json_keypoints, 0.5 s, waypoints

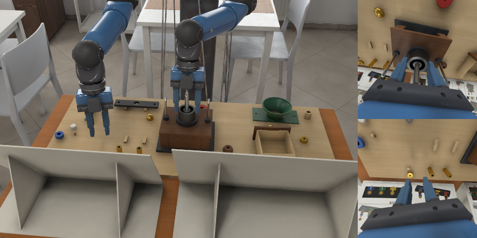R 628 -246 113, 20 5 -98, -25 97 0, 31. L 523 -5 132, 20 0 -98, 1 100 0, 51. Base. Camera 1393 53 787, -78 -7 -63, -9 100 0
{"right": {"points": [604.1, -252.4, 230.2, 634.9, -271.0, 112.9, 622.0, -221.7, 112.8]}, "left": {"points": [499.9, -4.5, 249.7, 523.7, 31.1, 132.1, 523.1, -40.1, 132.0]}, "base": [0.0, 0.0, 0.000]}

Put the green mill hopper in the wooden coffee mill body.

{"right": {"points": [603.9, -251.4, 230.3, 634.7, -270.0, 113.0, 621.8, -220.6, 112.9]}, "left": {"points": [499.0, -4.2, 246.9, 522.9, 36.7, 129.3, 522.1, -45.4, 129.2]}, "base": [0.0, 0.1, 0.000]}
